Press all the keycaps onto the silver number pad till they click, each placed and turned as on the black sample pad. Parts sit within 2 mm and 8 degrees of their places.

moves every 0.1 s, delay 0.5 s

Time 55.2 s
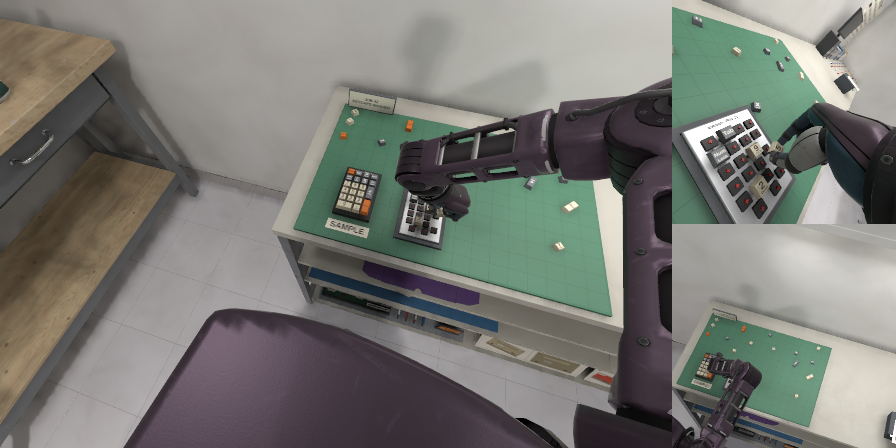C562 R553632328500600500600500502004t513527604i513551605m505537556r492535549l482534545e567544294

hold
hold
Rt500506498
hold
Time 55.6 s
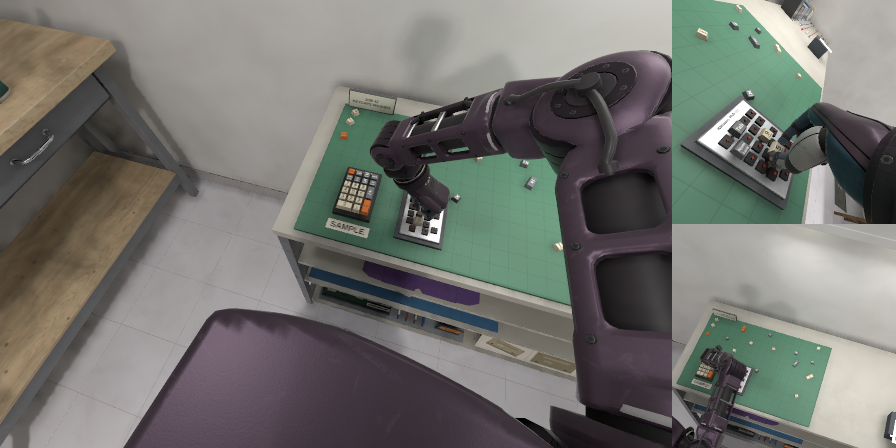C562 R546632329500600500595500470004t513527604i513551605m505537556r492535549l482534545e555544298

hold
hold
hold
R500499499
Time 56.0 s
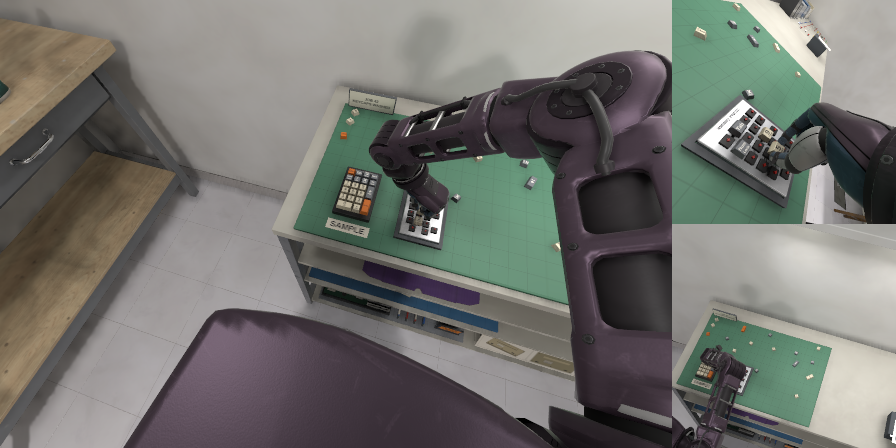C562 R546633329500600500595500470004t513527604i513551605m505537556r492535549l482534545e555544298

hold
R500500499
hold
hold
hold
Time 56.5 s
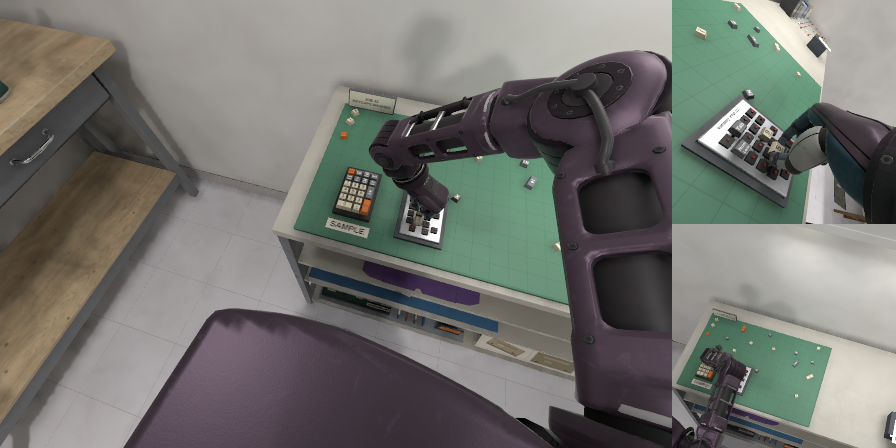C562 R546633329500600500595500470004t513527604i513551605m505537556r492535549l482534545e555544298

R499503500
R499506500
R499507500
R499505500t500505499i500495499
R499504499t500502500i500498500
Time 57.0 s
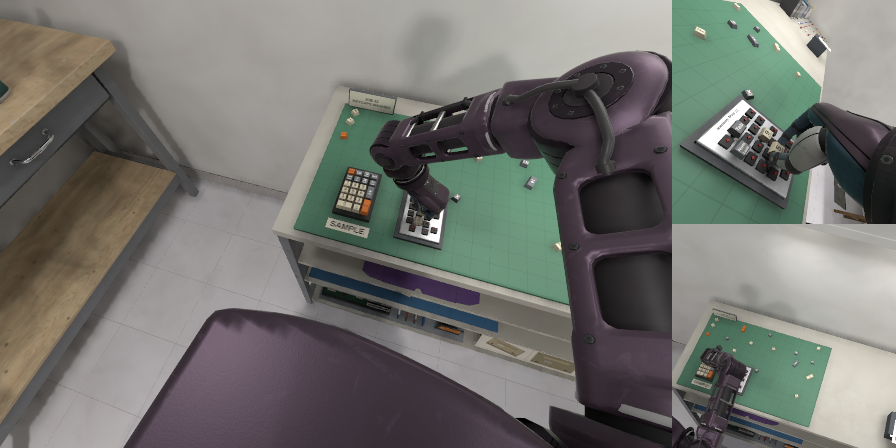C562 R546633329500600500595500470004t513527604i513551605m505537556r492535549l482534545e555544298

Rt500499500i500501500
Rt500497500i500503500
Rt500496500i500504500
Ri500503500
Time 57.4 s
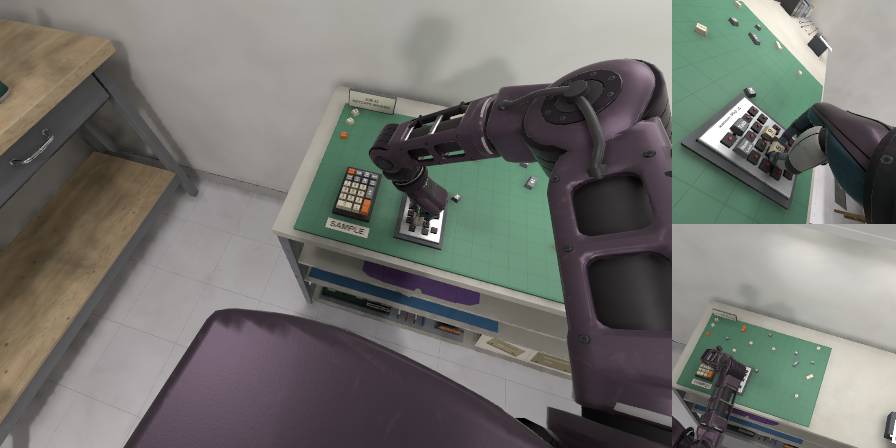C562 R546635329500600500595500470004t513527604i513551605m505537556r492535549l482534545e555546298

Ri500503500m500500502r500500502l500500501
hold
Ri499503500
hold
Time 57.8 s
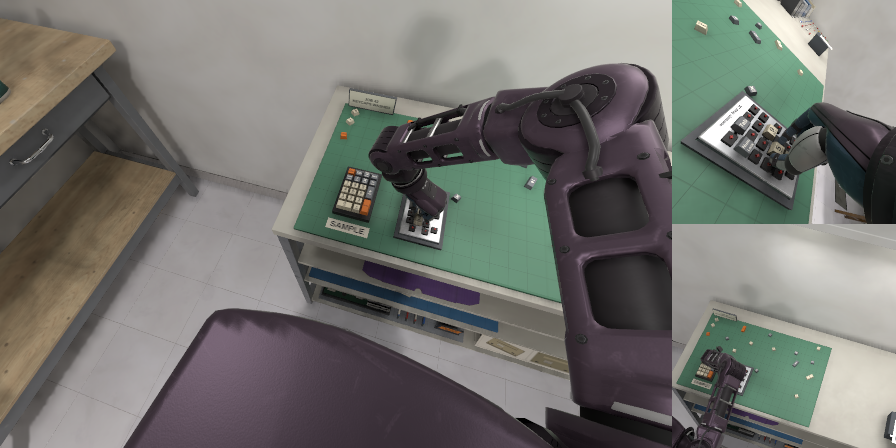C562 R546636329500600500595500470007t513525604i513553606m505537556r492535549l482534545e555547298

Rl500499501
Ri499503500
R499497499500500501500
R498491499501500503500
R494488500502501506500i500501500m500500501r500499501e513495497
R489491501503500509500i500499500m500500502r500500502l501500501e516499496
R488496502503500508500m500499503l501500502e515506496
R492501501r500500502l501499502
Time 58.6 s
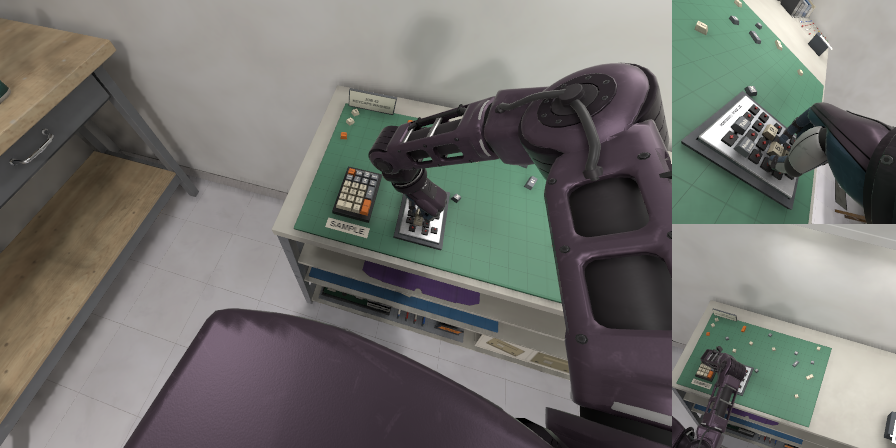C562 R546636329500600500595500470011t513522604i513555605m505537558r492535551l482534546e555547298

R497503500m500500502l500500501
R499507500l500500501
R499507500m500501501r500500501l500500501
R499509499500500501500
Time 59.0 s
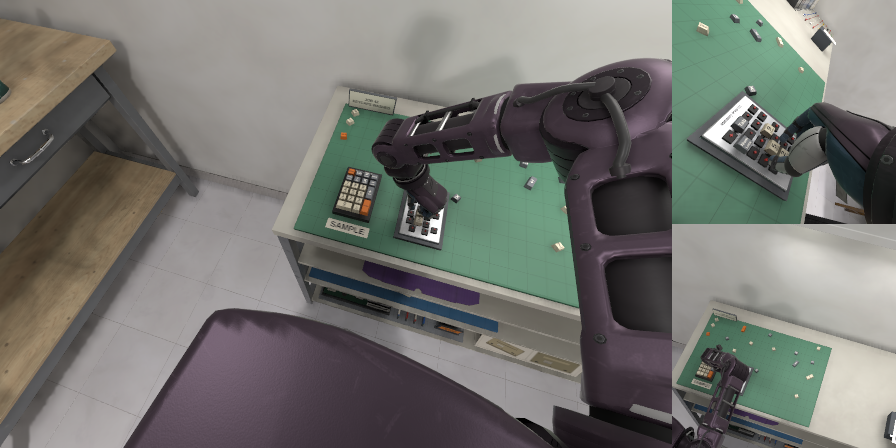C562 R544633329495600502595506469012t512522604i512558605m505537558r492534552l481533547e559545297

R499509499
Rm500500501r500499501
Ri500501501
R497508501i500502501
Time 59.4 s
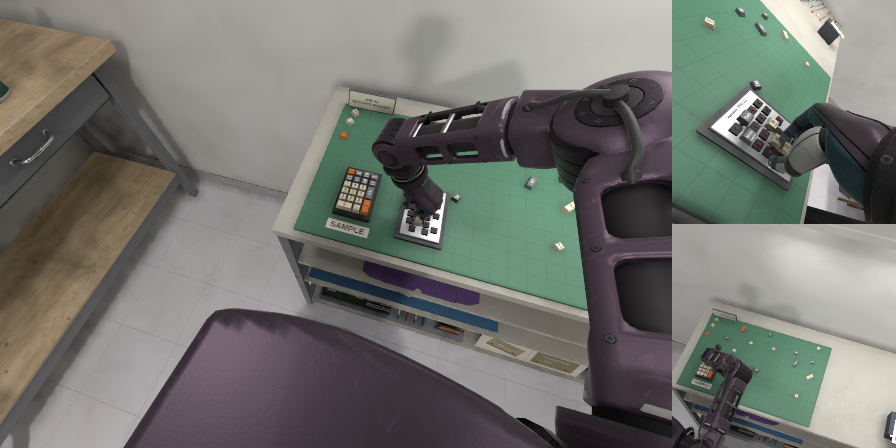C562 R542633330489599504595511470012t512522604i512557605m505536561r492534554l482533549e561547297

hold
Ri500503502
R497507501
R497500500i500503502
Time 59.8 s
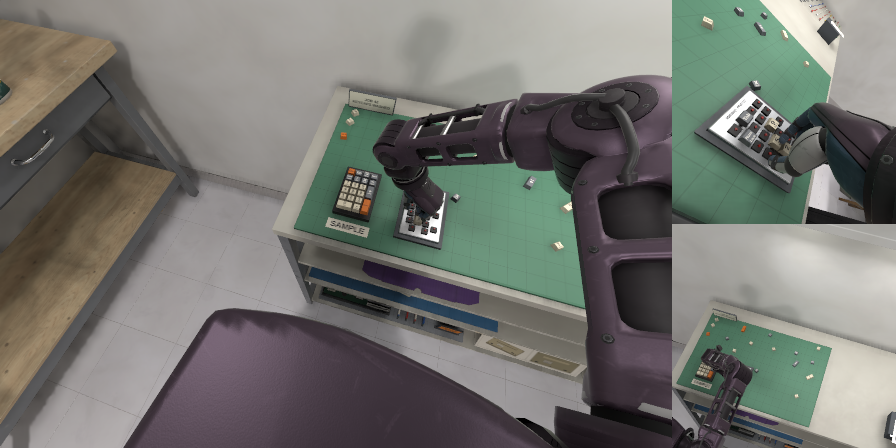C562 R543634331490599504594511469011t512522604i513555604m505536562r492534556l482532550e561548297

R498494501499499501500i500504501
R503493503499494499500
R509494505499488496500i500500499
R518498508499479495500
R525499511499472494500i500498499
R529500513500467494500
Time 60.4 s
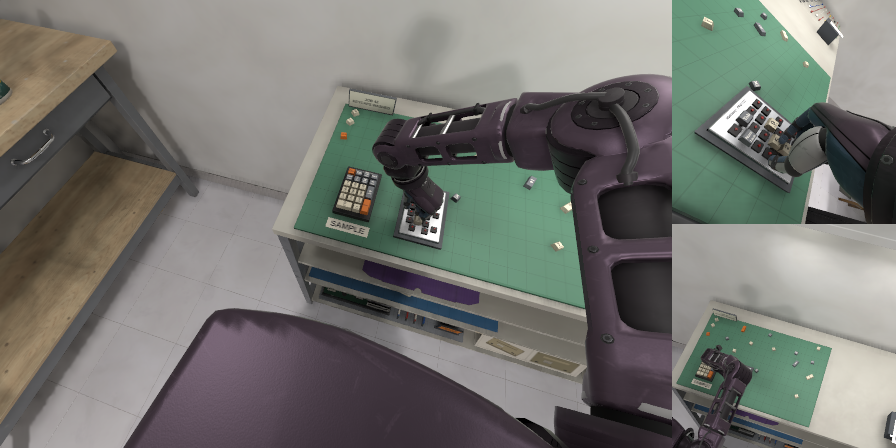C562 R542634330489599504595511469011t512522604i513556606m505536562r492533556l482532550e561548297

R529500513501466494500
R530499513501466496500e529497487
R530499512501467498500e538505482
R530499513501467500500e543508477
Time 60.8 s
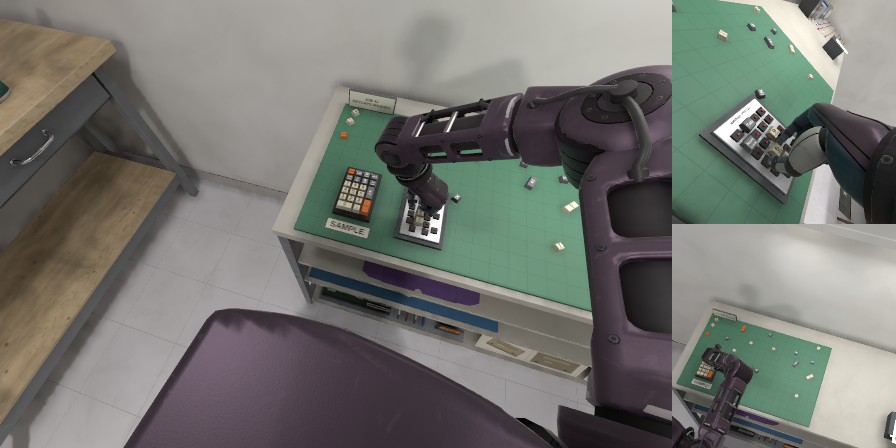C562 R546632332493600501598507483012t512522604i513557605m505536562r492533556l482532550e562546296

R529501512501468500500e541512475
R524506510500473500500e533516478
R517511507500481500500
R508508504501490500500e513513489
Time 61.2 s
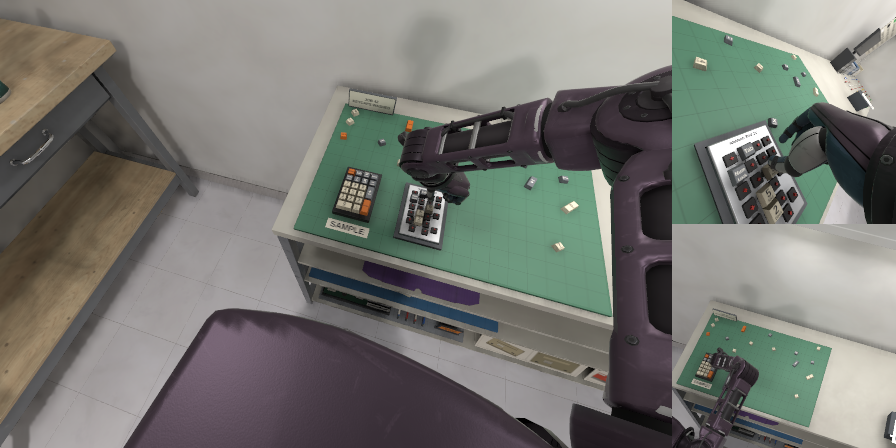C562 R557632337500600500596500528012t512522604i513556605m505536562r492533556l482532550e569543293

R502504502501496500500
R499500500
hold
hold
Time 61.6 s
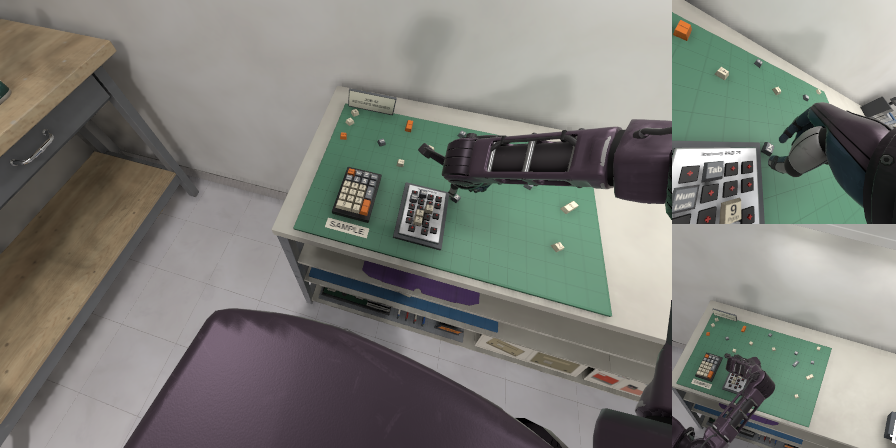C562 R568633342500600499577500564012t513522604i513556605m505536562r492533556l482532550e584547285

hold
hold
hold
hold
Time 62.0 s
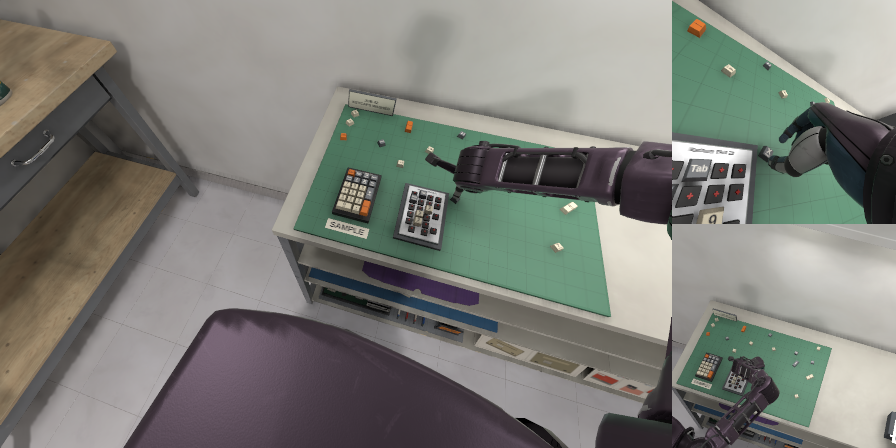C562 R571636343500600500570500571012t512522604i513556605m505536562r492533556l482532550e587552282

R498499500
hold
hold
R498499500
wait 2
R499510500500499500500e502512497
R499520501500498500500e502522496
R500521500500498500500
R499513500t500505500i500496500
R498505500
